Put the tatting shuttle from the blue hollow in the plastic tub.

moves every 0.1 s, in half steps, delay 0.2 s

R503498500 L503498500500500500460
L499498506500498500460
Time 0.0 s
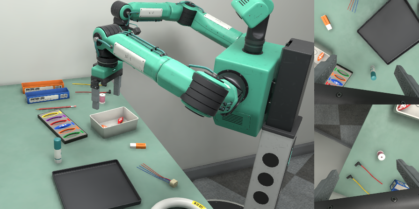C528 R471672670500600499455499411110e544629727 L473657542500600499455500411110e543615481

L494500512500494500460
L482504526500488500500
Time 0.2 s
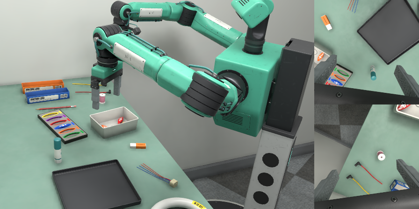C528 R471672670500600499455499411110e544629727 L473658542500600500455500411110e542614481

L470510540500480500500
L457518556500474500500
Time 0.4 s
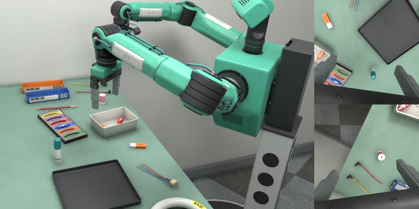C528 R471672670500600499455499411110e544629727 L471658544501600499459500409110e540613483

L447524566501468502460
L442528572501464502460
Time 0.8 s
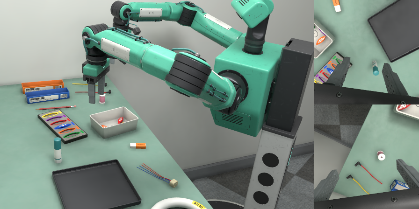C528 R471672670500600499455499411110e544629727 L460663557501600499480499402041e528603494

L444540571501462504500
L444544571502462503500
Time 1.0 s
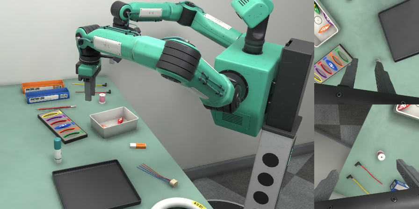C528 R471672670500600499455499411110e544629727 L454667565501600499493499400032e522598503

L444546568501462502500
L446550567501462502500e426512572
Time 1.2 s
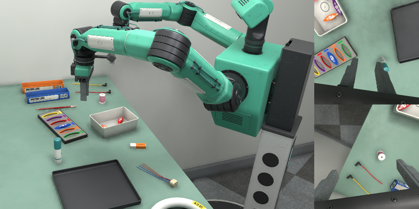C528 R471672670500600499455499411110e544629727 L448672572501600499506499400032e515596511

L447552566502462503500e424536556
L447558563502462503500e426546552
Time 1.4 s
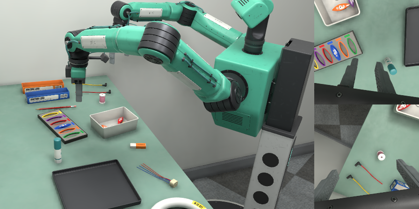C528 R471672670500600499455499411110e544629727 L442677579501600499520498402032e508596519

L451562561501462502500e430550554
L454566558501462502500e437542563
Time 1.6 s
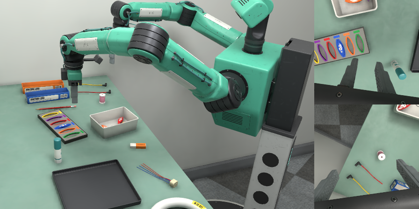C528 R471672670500600499455499411110e544629727 L436683586501600499533499406032e501600524

L457570556501462502500e442546559
L464570548500466503500e447550553
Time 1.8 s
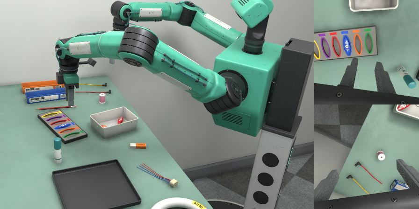C528 R471672670500600499455499411110e544629727 L431691592501600499546499411032e494605530

L469572539501468502500
L476564528501478502500
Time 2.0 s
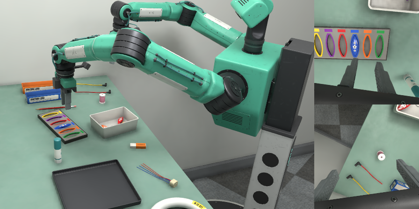C528 R471672670500600499455499411110e544628727 L427698597501600499556499417032e489609536

L485554519
L494538512
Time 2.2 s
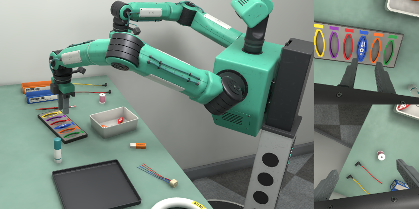C528 R471672670500600499455499411110e544628727 L424706600501600500564499423032e485613540

L499524506
L500512503
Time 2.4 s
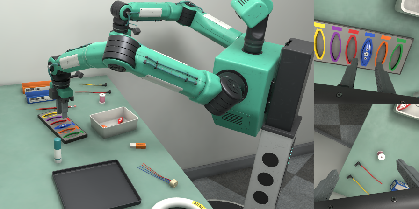C528 R471672670500600499455499411110e544628727 L423711601501600500564499423032e484615542

hold
hold
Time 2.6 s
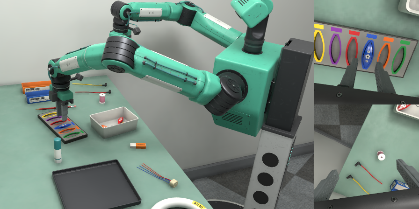C528 R471672670500600499455499411110e544628727 L423712602501600500564499423032e483616543

hold
hold
L504496499
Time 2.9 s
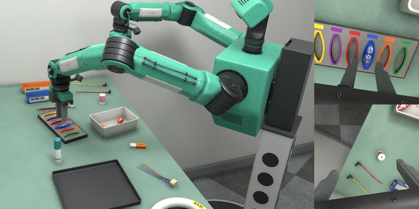C528 R471672670500600499455499411110e544628727 L422712602501600500564500423032e483616543

L506494501
L506494501
hold
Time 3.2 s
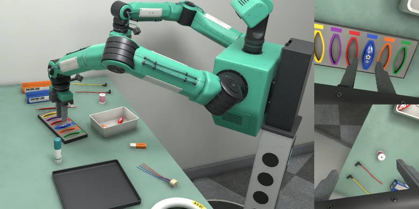C528 R471672670500600499455499411110e544628727 L423712602501600500564500423032e483616543

hold
L504506499
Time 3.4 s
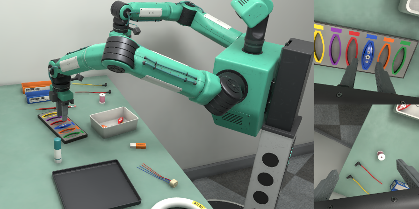C528 R471672670500600499455499411110e544628727 L423712602501600500564500423032e483616543

L506516498
L506526498501500502500
L504530499
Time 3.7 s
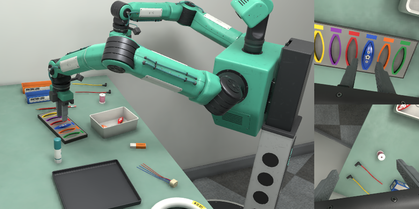C528 R471672670500600499455499411110e544629727 L423713602501600500564499423032e483617543

L504530499
L503524500
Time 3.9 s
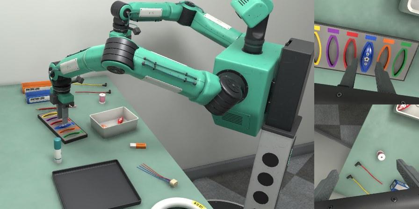C528 R471672670500600499455499411110e544629727 L423716601500600500564500423032e482618543

L503514500
L503506500
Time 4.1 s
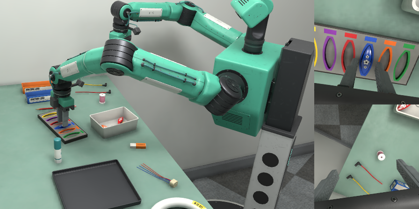C528 R471672670500600499455499411110e544629727 L423720601500600500564500423032e482619543

L503502500
hold
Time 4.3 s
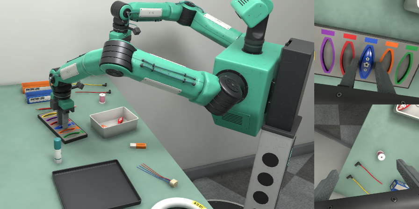C528 R471672670500600499455499411110e544628727 L423721601500600500564500423032e481620543

hold
hold
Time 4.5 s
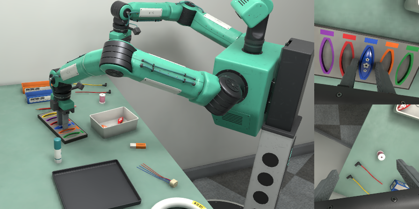C528 R471672670500600499455499411110e544628727 L423721601500600500564500423032e481620543

L503496500498500501467
hold
hold
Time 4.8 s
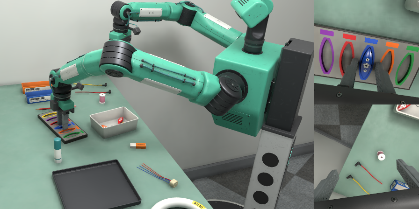C528 R471672670500600499455499411110e544628727 L423721601500600500564500423032e481620543

hold
hold
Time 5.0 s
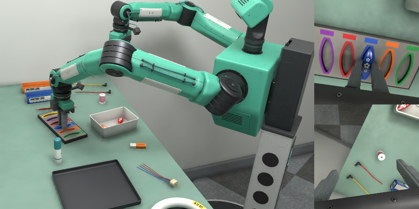C528 R471672670500600499455499411110e544628727 L423721601500600500564500423016e481620544

hold
L504492502
L504482502
L504466502
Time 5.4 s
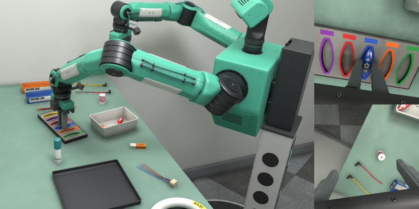C528 R471672670500600499455499411110e544629727 L423721601500600500564500423016e481619544

L508452501500502500500
L522440506500512500500
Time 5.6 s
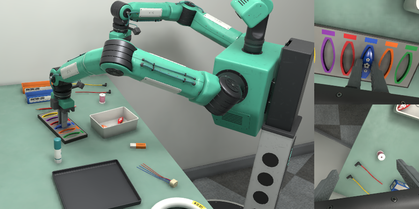C528 R471672670500600499455499411110e544629727 L423718601500600500564500423016e482618543

L541436511500522500500
L565442519500532500500
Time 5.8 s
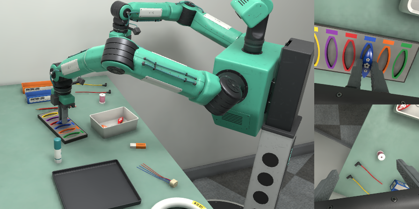C528 R471672670500600499455499411110e544628727 L425713602499600500562500421016e484615541

L583458522500536500500
L595474525500536500500
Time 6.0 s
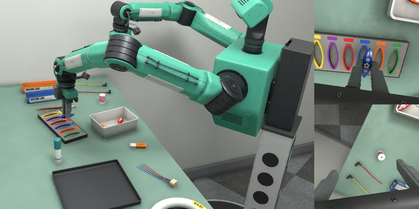C528 R471672670500600499455499411110e544628727 L431706603499600500553501415016e487611538

L598486526499536498500
L598494526499536498500
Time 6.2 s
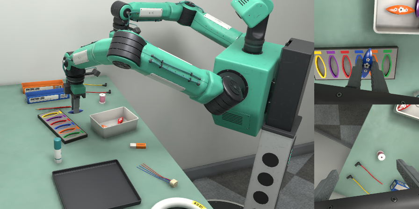C528 R471672670500600499455499411110e544629727 L440704606499600500541501409016e489608536

L596500527500536497500e504500489
L591504526502532499500e497514487
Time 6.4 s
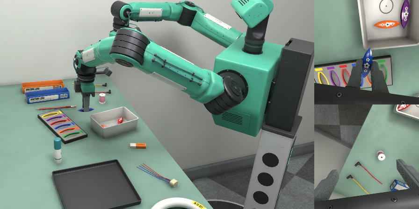C528 R471672670500600499455499411110e544629727 L450703608499600500529500404016e491606535

L583506522500530500500e495514494
L567508519500524500500
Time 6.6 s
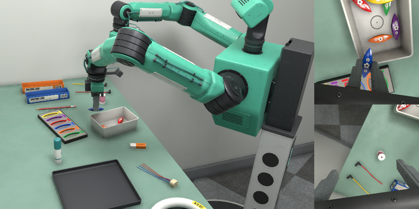C528 R471672670500600499455499411110e544629727 L460704611499600500517501401016e491607533

L554508514500520500500
L536506510500514500500
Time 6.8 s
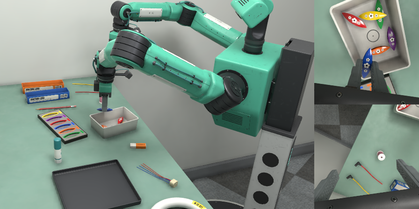C528 R471672670500600499455499411110e544629727 L467705613499600500507500400016e491607533

L522504506500508500500
L512502503
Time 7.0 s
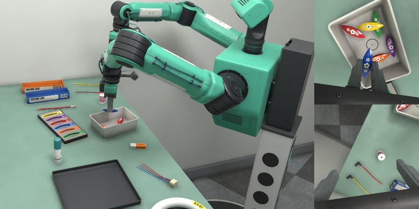C528 R471672670500600499455499411110e544629727 L471706614499600500502500400016e491607533

hold
L503498500
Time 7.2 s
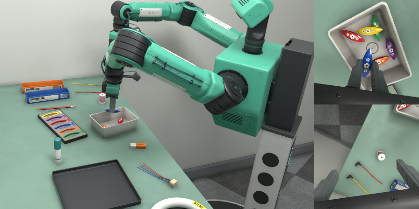C528 R471672670500600499455499411110e544629727 L472706614499600500501500400016e491607534

hold
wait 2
L501498502
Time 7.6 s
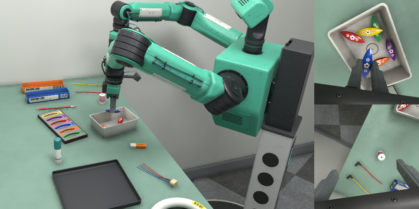C528 R471672670500600499455499411110e544629727 L472706614499600500501500400016e491607534

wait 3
L502506499500502500500
L503518498
L503534498
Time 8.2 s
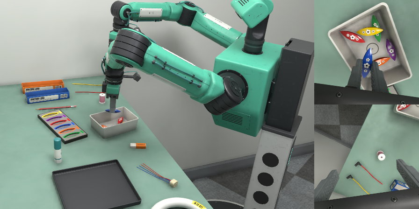C528 R471672670500600499455499411110e544629727 L472706614499600500501500400016e491607534

L503546498500502500500
L503548498
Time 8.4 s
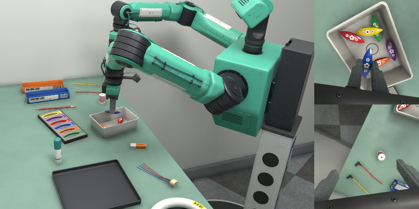C528 R471672670500600499455499411110e544629727 L472709614499600501500501400016e490609534

L504544499500502500500
L503534500
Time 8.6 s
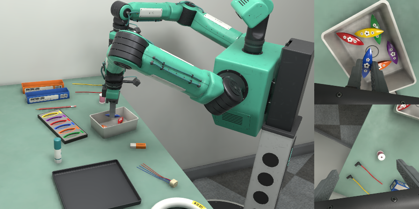C528 R471672670500600499455499411110e544629727 L472714614500600500499500400016e488611536

L503526500
L503516500
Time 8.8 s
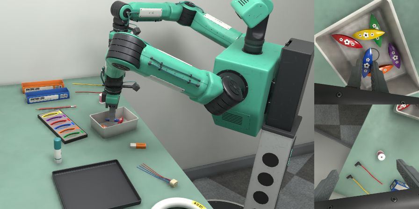C528 R471672670500600499455499411110e544629727 L472719614500600500498500400016e487612537

L503510500
hold
